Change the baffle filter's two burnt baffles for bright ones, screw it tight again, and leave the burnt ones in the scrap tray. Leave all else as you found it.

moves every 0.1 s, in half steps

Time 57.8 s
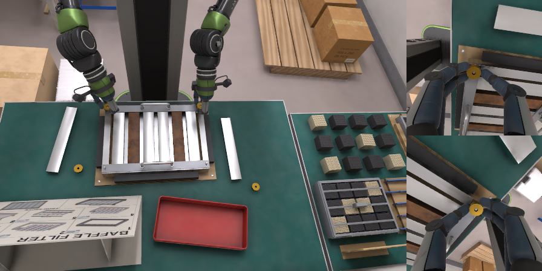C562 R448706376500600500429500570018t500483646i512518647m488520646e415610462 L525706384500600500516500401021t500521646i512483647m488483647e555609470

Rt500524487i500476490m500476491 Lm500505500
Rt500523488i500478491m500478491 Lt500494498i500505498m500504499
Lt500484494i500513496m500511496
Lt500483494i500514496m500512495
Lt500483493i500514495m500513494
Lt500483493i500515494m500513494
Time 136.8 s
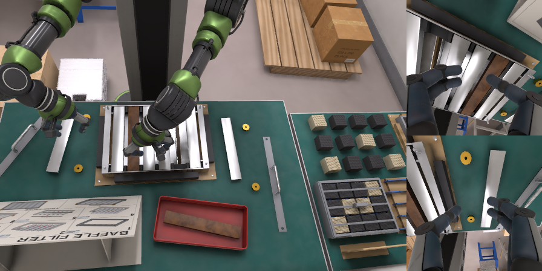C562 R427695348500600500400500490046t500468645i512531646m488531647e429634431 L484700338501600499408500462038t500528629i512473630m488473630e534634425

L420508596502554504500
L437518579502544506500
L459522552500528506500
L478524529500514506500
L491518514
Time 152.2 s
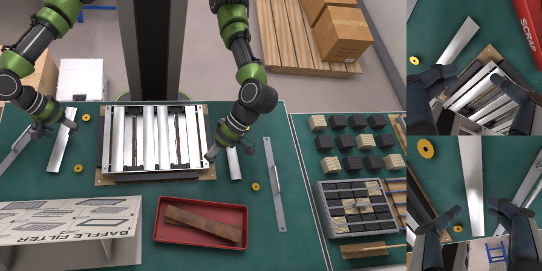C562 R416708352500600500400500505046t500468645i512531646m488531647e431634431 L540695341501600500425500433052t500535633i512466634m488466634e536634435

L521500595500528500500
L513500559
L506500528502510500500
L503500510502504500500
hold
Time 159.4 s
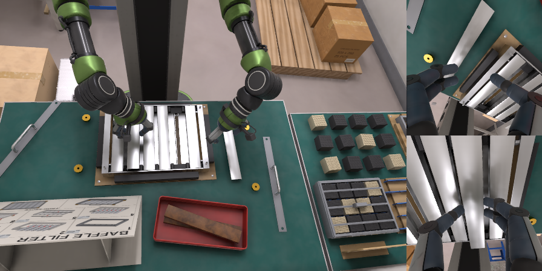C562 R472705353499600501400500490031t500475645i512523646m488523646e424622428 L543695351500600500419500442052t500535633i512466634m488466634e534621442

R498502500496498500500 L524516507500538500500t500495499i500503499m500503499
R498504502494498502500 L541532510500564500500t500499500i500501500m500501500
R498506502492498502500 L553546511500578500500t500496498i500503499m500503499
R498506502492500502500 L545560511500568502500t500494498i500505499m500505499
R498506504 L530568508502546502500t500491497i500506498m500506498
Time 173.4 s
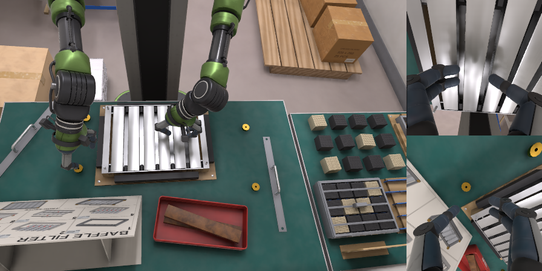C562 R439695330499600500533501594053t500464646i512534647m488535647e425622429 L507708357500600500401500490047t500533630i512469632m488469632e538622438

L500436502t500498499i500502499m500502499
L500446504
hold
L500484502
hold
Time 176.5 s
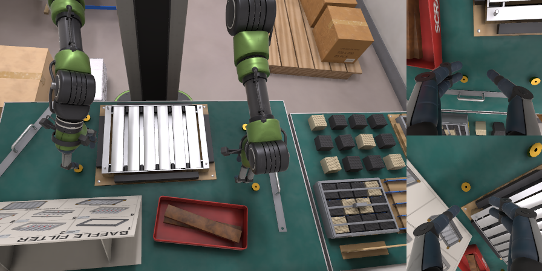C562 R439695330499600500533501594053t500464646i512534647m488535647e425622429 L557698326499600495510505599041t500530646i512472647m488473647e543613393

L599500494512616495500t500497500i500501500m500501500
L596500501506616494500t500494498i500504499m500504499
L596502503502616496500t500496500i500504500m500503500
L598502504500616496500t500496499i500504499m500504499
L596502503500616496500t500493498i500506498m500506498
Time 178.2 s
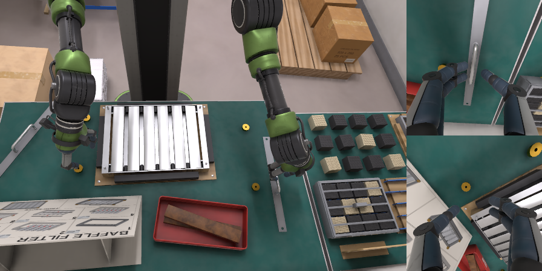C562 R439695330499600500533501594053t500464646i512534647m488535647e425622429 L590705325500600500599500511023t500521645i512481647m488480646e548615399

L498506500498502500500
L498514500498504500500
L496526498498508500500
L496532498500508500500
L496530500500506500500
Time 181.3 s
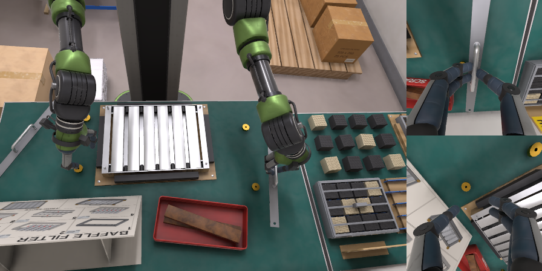C562 R439695330499600500533501594053t500464646i512534647m488535647e425622429 L579693325501600500599499489004t500511645i512490646m488490646e542619410

L349496509500568500500
L345498511500570502500
L343498511500570502500
L343498511500570502500
L343498509500570502500
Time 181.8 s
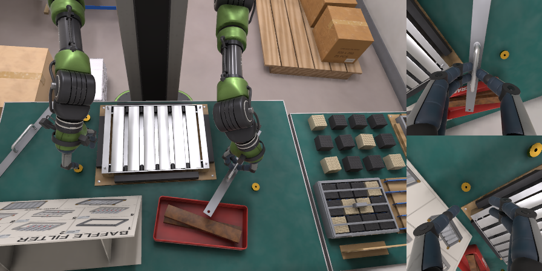C562 R439695330499600500533501594053t500464646i512534647m488535647e425622429 L548693326501600500583499444004t500511645i512490646m488490646e536622421

L343498509500570502500
L343500509500572502500
L343498509500572502500
L345498509500572502500
L345498509500570502500
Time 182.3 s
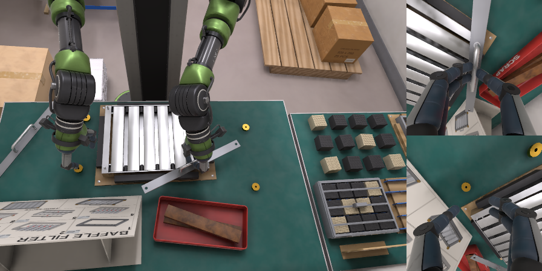C562 R439695330499600500533501594053t500464646i512534647m488535647e425622429 L519693328501600500550500414004t500511645i512490646m488490646e534622424

L351500510500566502500
L377506507500554502500
L409514507500540504500
L446518505500524504500
L474516503
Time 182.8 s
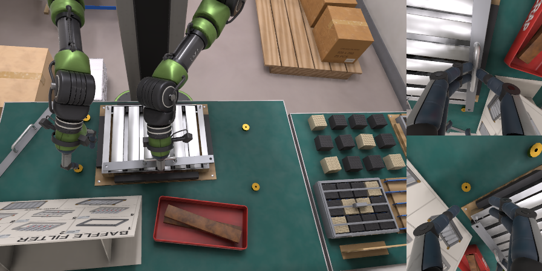C562 R439695330499600500533501594053t500464646i512534647m488535647e425622429 L493695329500600500512500401004t500511645i512490646m488490646e531621421

L490510501
L498506502500502500500
hold
hold
hold
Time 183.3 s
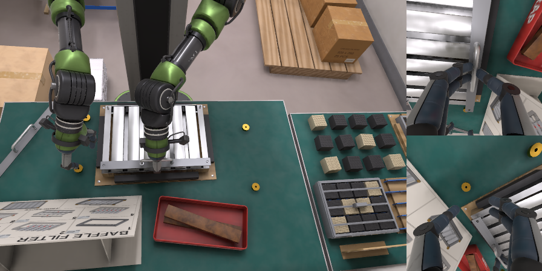C562 R439695330499600500533501594053t500464646i512534647m488535647e425622429 L492697329500600500510500400004t500511645i512490646m488490646e530621420

hold
hold
R483500509500516500500t500509500i500491500m500491500
R463502516500534500500t500513500i500488500m500488500 L502498502
R428504530500566500500t500513500i500487500m500487500 L502500502500498502500
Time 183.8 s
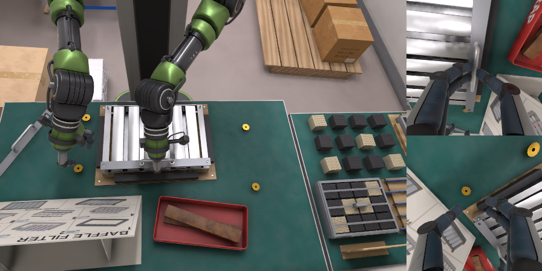C562 R435696331500600500543500590036t500473646i512526647m488527647e425622429 L492697329500600500510500400004t500511645i512490646m488490646e530621420

R400506540500592500500t500503499i500497499m500497499 L502504502
R379506549500610500500t500507498i500494499m500494499 L500508502
R369506551500620502500t500503499i500498499m500498499 L500512502500498500500
R363508552502624502500t500507498i500495499m500495499 L500516502
R363508552502626502500t500509497i500493498m500493498 L500520502t500491497m500509496
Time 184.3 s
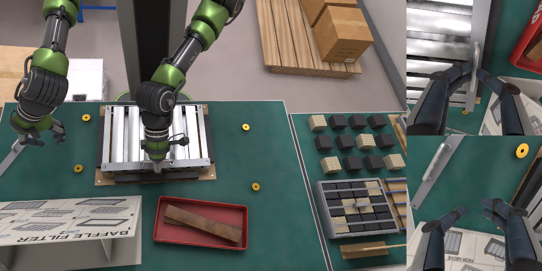C562 R411697340501600500594499534022t500481644i512520646m488520646e426622431 L492699329499600500511500401004t500511645i512490646m488490646e530621420

R365508552502626502500t500500501i500500501m500499500 L500518500
R371512551502620502500t500502500i500498500m500498500 L500512500
R393522542502598502500t500494502i500503501m500503501 L500506500
R420532533502572502500t500496501m500502501
R453534521502544502500
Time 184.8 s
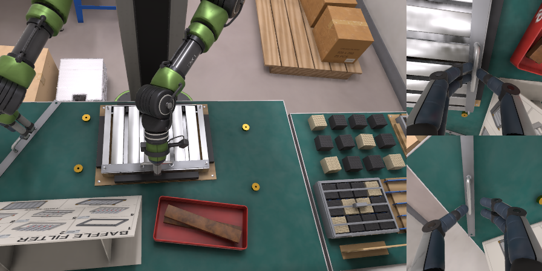C562 R389702348501600500594499465022t500480645i512519646m488519646e427622423 L492702329499600500511500401004t500511645i512490646m488490646e530621419

R477530513
R492520506
hold
hold
hold
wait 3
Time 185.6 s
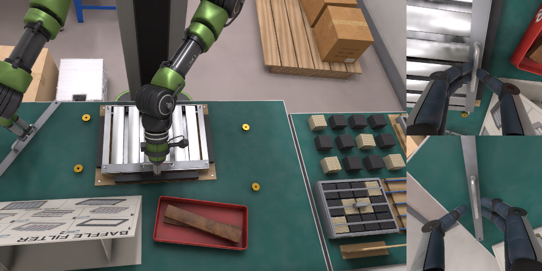C562 R387705349500600501591500460023t500479645i512520646m488520646e426622420 L492702329499600500511500401004t500511645i512490646m488490646e530621419

R502506500
R502514500500498502500
R504526500498498502500
R504532500498496502500
R502530500
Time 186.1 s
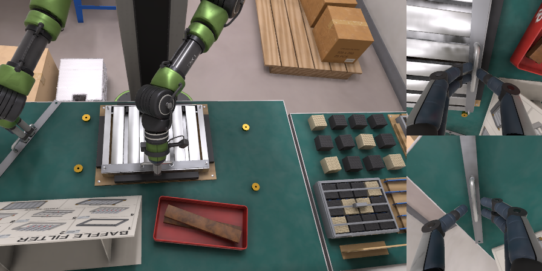C562 R387709349500600500592500460023t500479645i512520646m488520646e426622420 L492702329499600500511500401004t500511645i512490646m488490646e530621419

R502522502
hold
hold
hold
R500500502t500504500i500497500m500496500
Ri500496500
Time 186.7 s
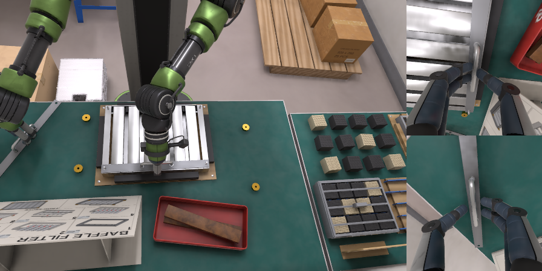C562 R387712349499600500592501461023t500480645i512520646m488519646e426622419 L492702329499600500511500401004t500511645i512490646m488490646e530621419

Rt500504500m500495500
Rt500504500i500496500m500495500
Rt500504500i500496500m500495500
Rt500504500i500496500m500495500
Rt500504500i500496500m500495500
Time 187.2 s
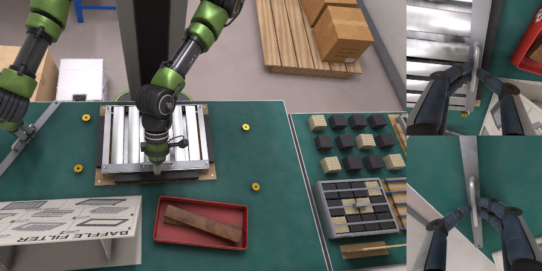C562 R387712349499600500592501461010t500486645i512514646m488512647e426622418 L492702329499600500511500401004t500511645i512490646m488490646e530621419

Rt500504500i500496500m500495500
Rt500504500i500496500m500500499
Rt500499500i500499500m500501499
Rt500504498i500498499m500496498
Rt500508497i500495498m500492498
Rt500511495i500492497m500489497 L502498502t500493497i500506498m500506498
R502496502 Lt500498499i500502499m500502499
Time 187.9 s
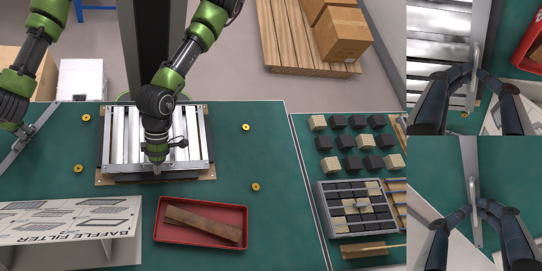C562 R387712349499600500592501461004t500489645i512511646m488510647e426622418 L492702329499600500511500401004t500511645i512490646m488490646e530621419

R502492502 Lt500501500i500499500m500499500
R502484502 Lt500502500i500498500m500498500
R502476502 Lt500503500i500497500m500497500
R500460500 Lt500504500i500496500m500496500
R500444502 Lt500510500i500490500m500491500
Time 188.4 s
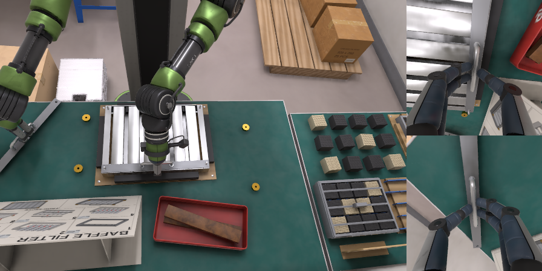C562 R387709349499600500592501461004t500490645i512511646m488510647e426622420 L492702329499600500511500401011t500514645i512487647m488487646e530621419

R500424502
R502416502 Lt500506500
R502434502 Lm500497500
hold
R502484502
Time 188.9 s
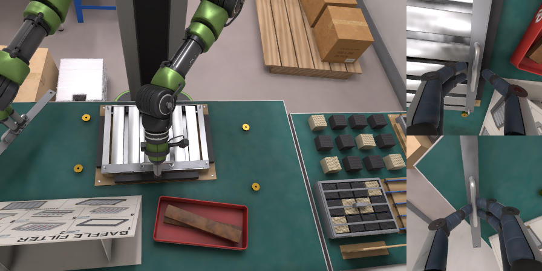C562 R387696349499600500592501461004t500490645i512511646m488510647e427622424 L492702329499600500511500401027t500523646i512478647m488479647e530621419

hold
hold
hold
hold
Rt500509496i500492496
L502498504
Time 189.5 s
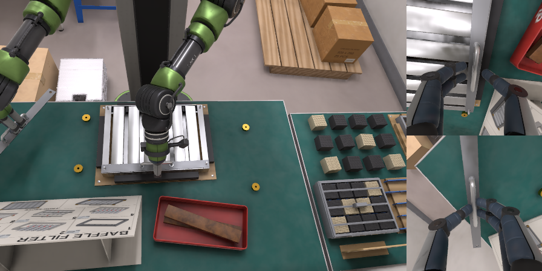C562 R387696349499600500592501461004t500489645i512511646m488510647e427622424 L492702329499600500511500401027t500523646i512478647m488478647e530621419

hold
hold
hold
R516486507500492500500 L502484502
R533476512500480500500 L502468502
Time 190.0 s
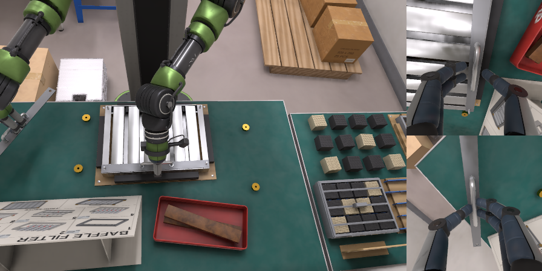C562 R388695349499600500593501463004t500489645i512511646m488510647e427622424 L492701329499600500511500401027t500523646i512478647m488478647e530621419

R569476524500460500500 L502450502500498500500
R600484534500442500500 L500442504500490500500t500504500i500496500m500496500
R624492543500428500500 L492454504500466500500t500510500i500491500m500490500
R636496546500418498500 L482472503500438500500t500509500m500491500
R641498548500414498500 L472488502500408500500
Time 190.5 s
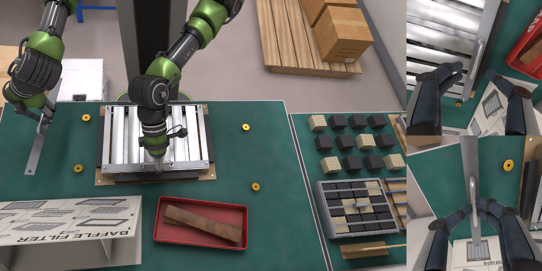C562 R409693356499600500600501506004t500489645i512511646m488510647e427620440 L490692329499600500532501405043t500531646i512471647m488470647e529621420

R643498548500414498500 L464496500500388500500
R643498548498414498500 L462500500500376498500
R643498548498414498500 L460500498500372498500
R645498550500412496500 L460498500500370498500
R645498550500412496500 L460498500502370498500
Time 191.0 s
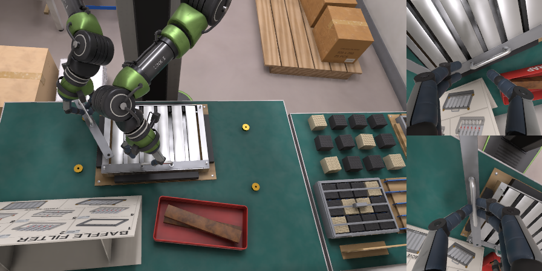C562 R438693365499600500578501562004t500489645i512511646m488510647e412617449 L482693329499600499593501463046t500532646i512469647m488469647e517616405

R647498550500412496500 L462498502502370498500
R647498550500414498500 L462500502502370498500
R647498548502414498500 L464500502502368498500
R647498548502414498500 L464500502502368500500
R645500548502414498500 L464498502502368500500
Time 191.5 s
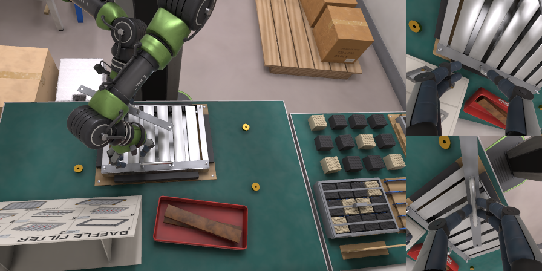C562 R467693375499600499529501596004t500489645i512511646m488510647e402617438 L474694329500600499586501552046t500532646i512469647m488469647e505605387

R639500548500418498500 L466498504502370500500
R614508541500434498500 L478498507504368500500
R584514531502452498500 L495500514502368502500
R551518519502472498500 L533502524502370502500
R527516510 L568502536502372502500
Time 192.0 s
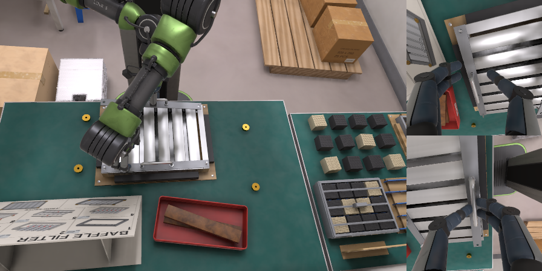C562 R486695381499600500491500600004t500489645i512511646m488510647e406620429 L473694331501600500511500599046t500532646i512469647m488469647e507602381

R512510505500494498500 L598502546502372502500
L613500553500370502500
L619500555500370502500
L621500555500368502500
L621500555500368502500
